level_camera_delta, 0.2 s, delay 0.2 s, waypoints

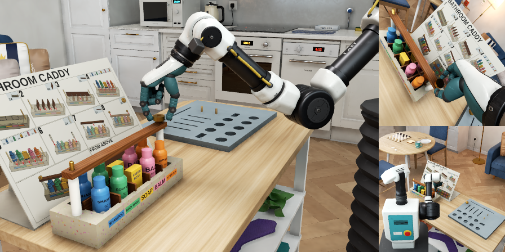R -74 270 883, 0 100 -2, -100 0 -3, 17, tips 16 24 124, 15 68 126, 7 45 69, -10 42 61, -21 41 56. Base. Camera 429, 0 32 95, 100 1 0

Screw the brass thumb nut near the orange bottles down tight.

R500499500500500500487t485510500i515489500m500500500r500500500l500500500 B500500500
